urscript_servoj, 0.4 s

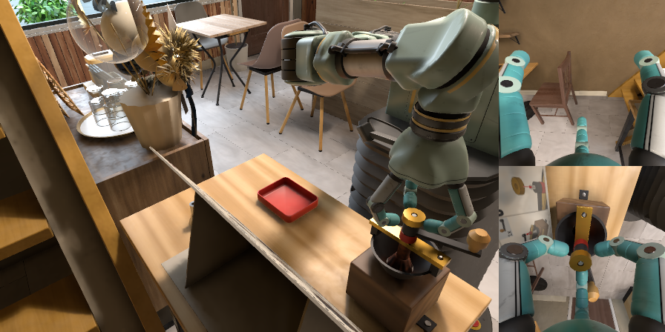R joints 103 -10 -77 75 -127 129 64, 427 151 183, 0 0 -100, -92 38 0, 38, tips 0 -27 132, 23 13 133, -23 13 133. L joints -17 71 72 135 -141 83 -55, 399 508 381, 99 14 -7, 15 -89 43, 142, tips 0 82 147, 71 -41 147, -71 -41 147. Torso joints 244. Base. Camera 802 324 540, -43 -70 -57, -82 56 -7
servoj([1.7942, -0.1832, -1.3499, 1.3106, -2.2137, 2.2508, 1.1203]) # right
rq_move(188) # right
set_thumb([0.000, -0.027, 0.132]) # right
set_index([0.023, 0.013, 0.133]) # right
set_middle([-0.023, 0.013, 0.133]) # right
servoj([-0.2968, 1.2433, 1.2509, 2.3536, -2.4558, 1.4415, -0.9604]) # left
rq_move(0) # left
set_thumb([0.000, 0.082, 0.147]) # left
set_index([0.071, -0.041, 0.147]) # left
set_middle([-0.071, -0.041, 0.147]) # left
set_torso([0.244])
set_base([0.000, 0.000, 0.0000])

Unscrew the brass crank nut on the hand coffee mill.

servoj([1.7887, -0.1873, -1.3530, 1.3047, -2.2171, 2.2449, 1.1215]) # right
rq_move(186) # right
set_base([0.000, 0.000, 0.0002])
